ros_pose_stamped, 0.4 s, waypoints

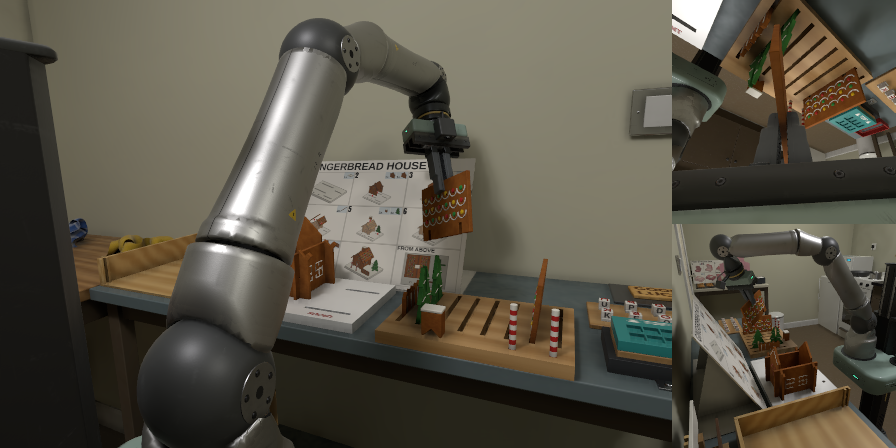R 538 -83 224, -42 -26 -87, 69 -72 -12, 6. Base. Camera -213 -270 299, 87 47 -18, 47 -88 -4
pose: {position: {x: 0.5380, y: -0.0825, z: 0.2240}, orientation: {x: 0.890, y: 0.375, z: -0.255, w: 0.040}}
gripper: {position: 0.0060}
base: {forward: 0.0000, left: 0.0000, turn_left: 0.000}

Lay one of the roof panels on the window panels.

pose: {position: {x: 0.5559, y: -0.0395, z: 0.2358}, orientation: {x: 0.770, y: 0.553, z: -0.314, w: 0.060}}
gripper: {position: 0.0037}
